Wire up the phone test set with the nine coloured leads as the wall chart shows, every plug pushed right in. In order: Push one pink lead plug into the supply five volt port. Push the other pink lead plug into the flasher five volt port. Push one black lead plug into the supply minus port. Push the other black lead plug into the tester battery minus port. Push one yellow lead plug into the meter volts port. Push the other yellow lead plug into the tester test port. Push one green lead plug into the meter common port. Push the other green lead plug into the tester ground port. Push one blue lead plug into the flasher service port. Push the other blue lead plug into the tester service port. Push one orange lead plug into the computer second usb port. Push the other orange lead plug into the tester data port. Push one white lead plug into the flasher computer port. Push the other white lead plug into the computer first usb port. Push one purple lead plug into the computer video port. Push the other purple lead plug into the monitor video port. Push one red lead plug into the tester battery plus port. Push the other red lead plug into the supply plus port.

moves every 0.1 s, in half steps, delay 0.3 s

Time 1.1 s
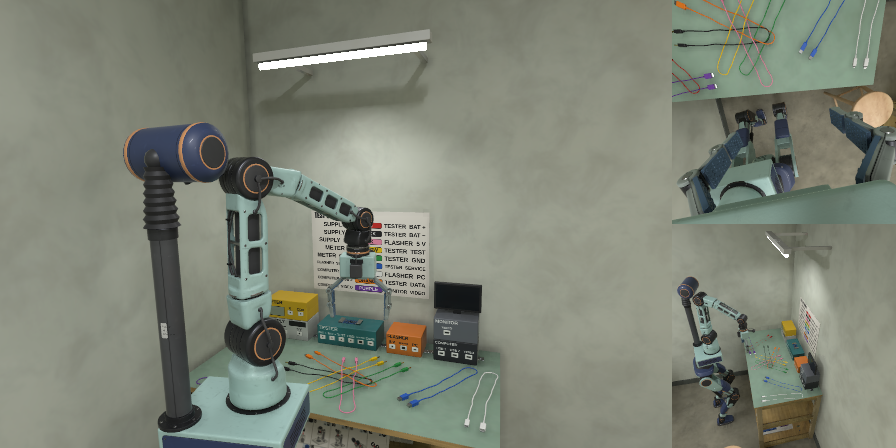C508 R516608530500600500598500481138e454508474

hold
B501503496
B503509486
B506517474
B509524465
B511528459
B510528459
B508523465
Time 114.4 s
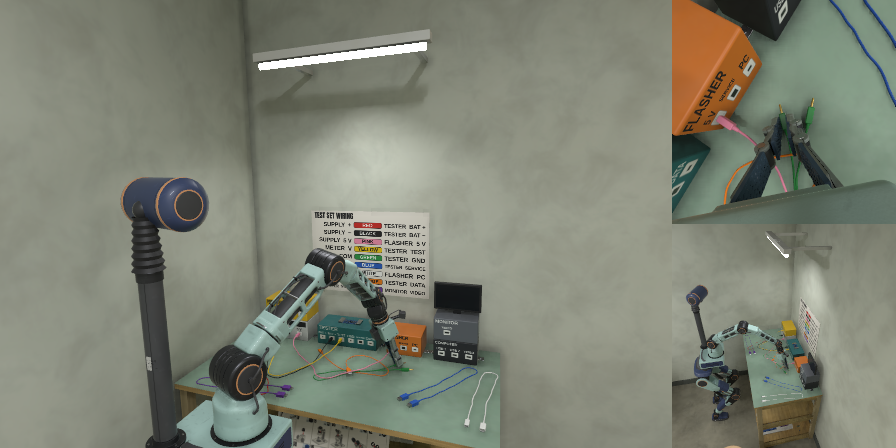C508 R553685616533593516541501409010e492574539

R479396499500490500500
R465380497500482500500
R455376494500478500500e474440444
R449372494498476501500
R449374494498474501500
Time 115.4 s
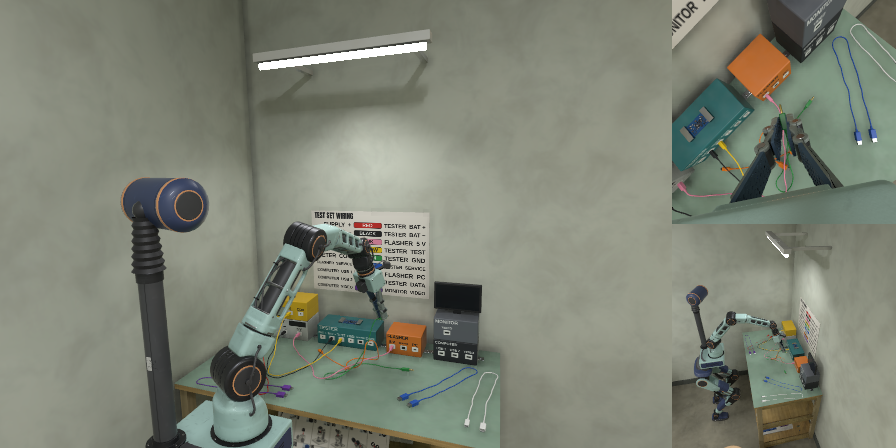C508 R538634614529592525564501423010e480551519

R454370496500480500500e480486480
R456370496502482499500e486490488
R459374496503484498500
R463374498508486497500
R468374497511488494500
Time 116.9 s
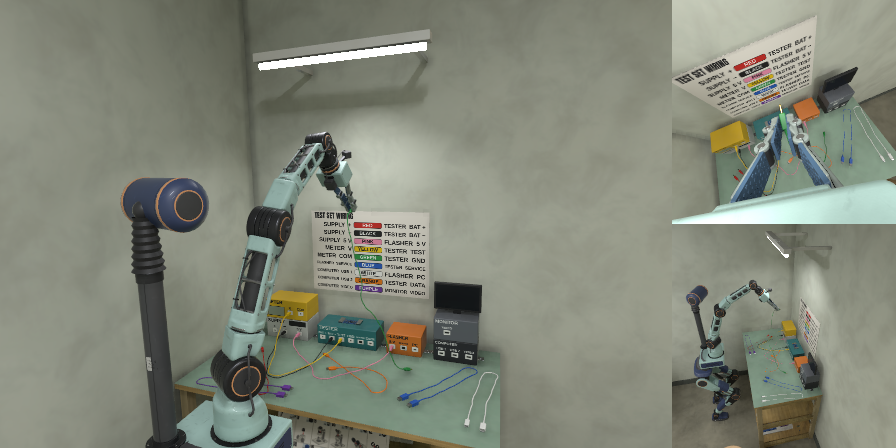C508 R513535610535572560586500450010e460538504

R499404498529500482500
R500408500529500482500
R499410498531500484500
R499412498531500484500
R500414500528500483500
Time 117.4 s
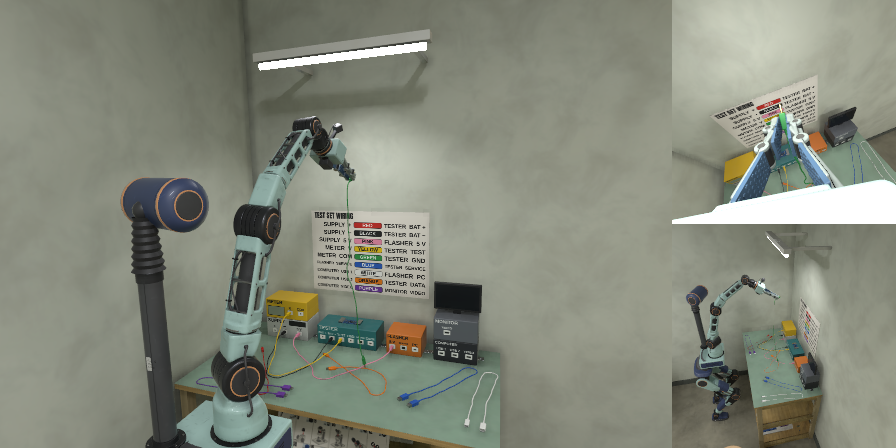C508 R512509609544548576586501450010e454536499

R500414500528500483500
R500430500523500487500
R500450500518500491500
R500472500511500494500
hold
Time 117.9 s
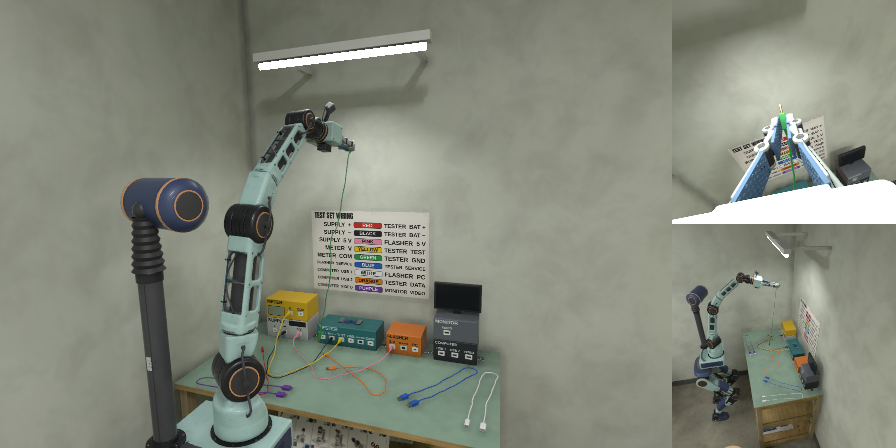C508 R512483609549517585587501450010e449535495

hold
hold
hold
hold
hold
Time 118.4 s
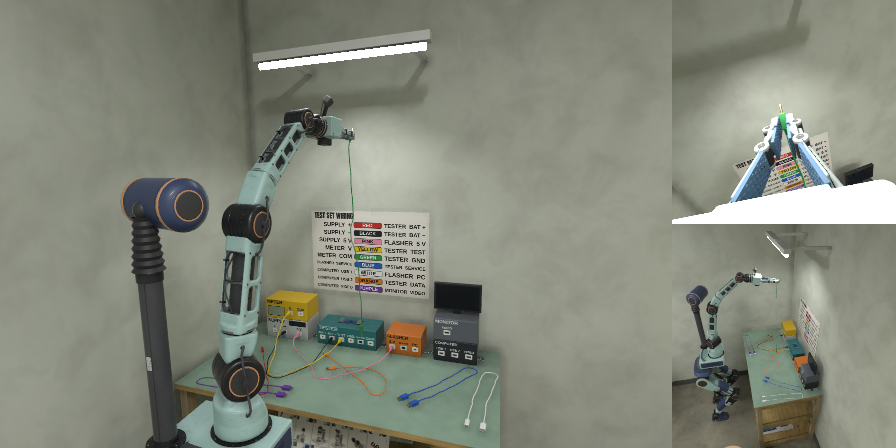C508 R512478609550510586587501450010e449535495

hold
hold
hold
hold
hold
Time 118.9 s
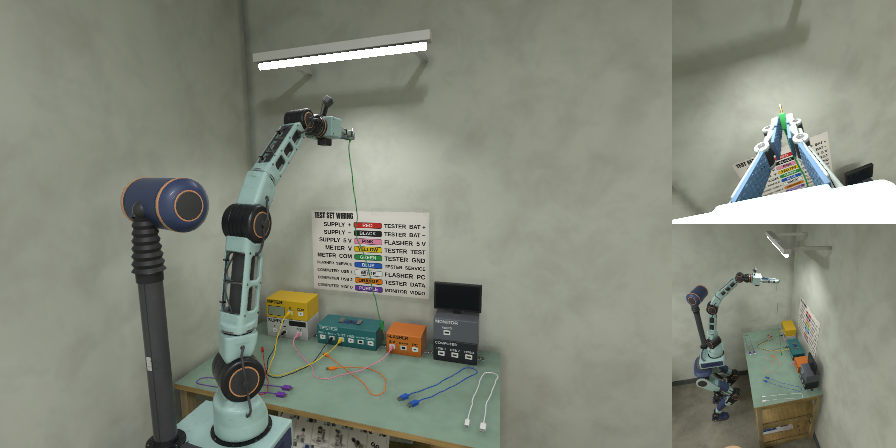C508 R512478609550510586587501450010e449535495

hold
hold
hold
hold
hold
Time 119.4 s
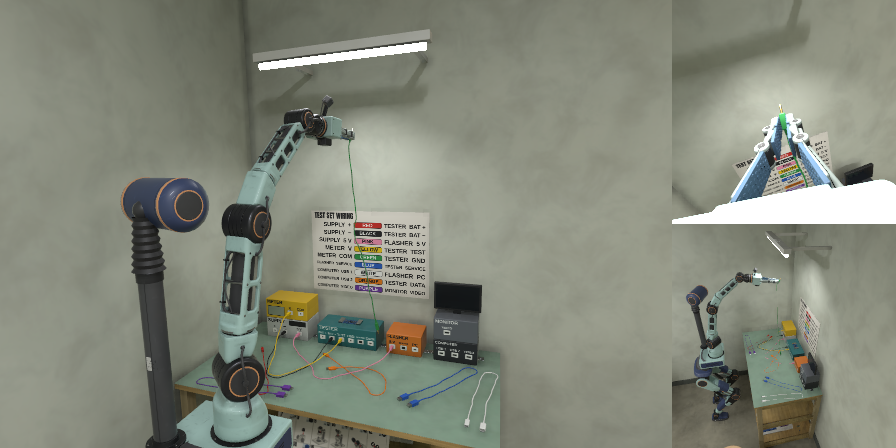C508 R512478609550510586587501450010e449535495

hold
hold
hold
hold
hold
